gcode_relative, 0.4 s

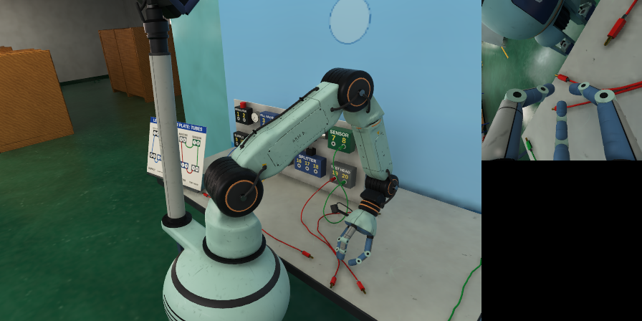R 269 -153 64, -71 1 -70, 70 0 -71, 27, tips 0 -21 146, 19 11 147, -19 11 146. Base. Camera -413 -542 738, 57 71 -41, 76 -65 -7

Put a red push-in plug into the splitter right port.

G91 G1 X-35.8 Y3.9 Z-36.4 A0.0 B-0.4 C-0.8 S27.8
